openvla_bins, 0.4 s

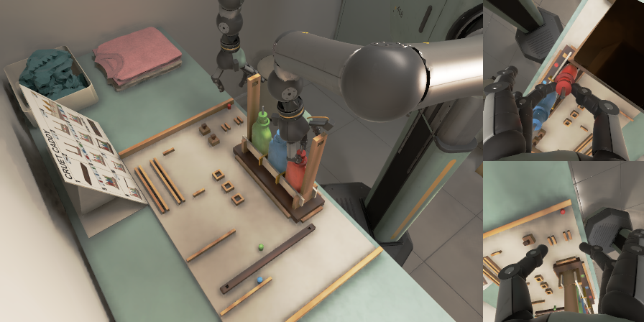R -34 -255 1183, 0 61 80, 94 -27 20, 51, tips 0 -35 145, 23 100 132, 0 34 147, -23 102 129. L 154 -22 918, 26 61 75, -40 78 -49, 18, tips 0 19 144, 23 -77 145, 0 -16 146, -23 -78 145. Base. Camera 949, -1 -60 -80

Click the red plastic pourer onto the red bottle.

128 128 128 128 128 128 104 128 128 128 128 128 128 128 128 128 128 128 128 128 126 124 128 128 128 35 128 145 135 128 128 128 128 102 141 128 128 128 128 128 128
